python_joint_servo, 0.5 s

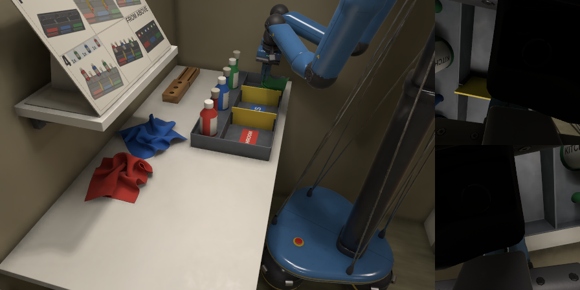R joints -7 6 101 7 -104 -100, 475 -138 113, 4 12 -99, 94 33 8, 9. L joints -36 11 95 0 -99 -34, 442 -49 113, 10 -7 -99, -94 -33 -7, 7. Torso joints 767. Base. Camera -67 1095 704, 43 -66 -62, -83 -56 3
right.servo_j([-0.129, 0.107, 1.770, 0.122, -1.822, -1.753])
right.gripper.move(0.009)
left.servo_j([-0.632, 0.189, 1.664, -0.002, -1.725, -0.602])
left.gripper.move(0.007)
torso.move(0.767)
base.move(0.000, 0.000, 0.000)

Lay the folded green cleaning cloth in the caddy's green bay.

right.servo_j([-0.148, 0.190, 1.572, 0.111, -1.735, -1.746])
right.gripper.move(0.008)
left.servo_j([-0.565, 0.237, 1.509, 0.031, -1.635, -0.663])
left.gripper.move(0.006)
